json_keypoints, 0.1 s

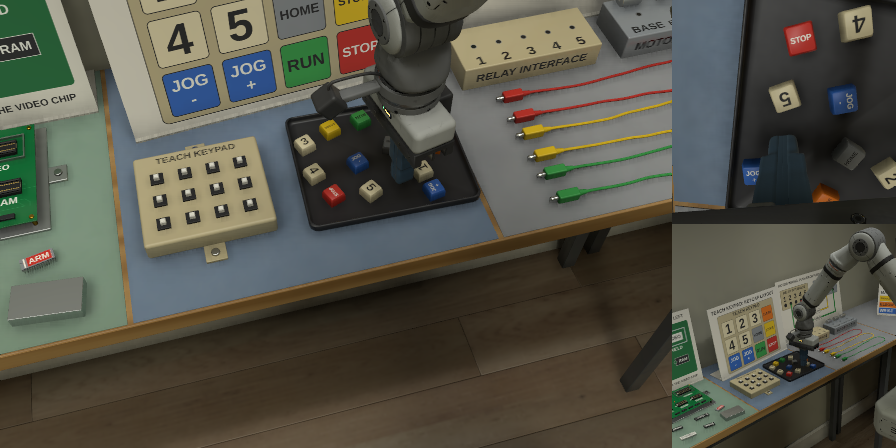R 571 47 31, 0 0 -100, 99 14 0, 0. Camera 89 281 685, 55 -17 -82, -33 -94 -2
{"arm": {"points": [571.5, 47.0, 150.8, 561.3, 45.4, 30.8, 581.1, 48.1, 30.8]}}

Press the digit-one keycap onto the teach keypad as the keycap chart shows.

{"arm": {"points": [571.8, 44.2, 156.6, 547.0, 43.8, 36.6, 596.0, 44.0, 36.5]}}
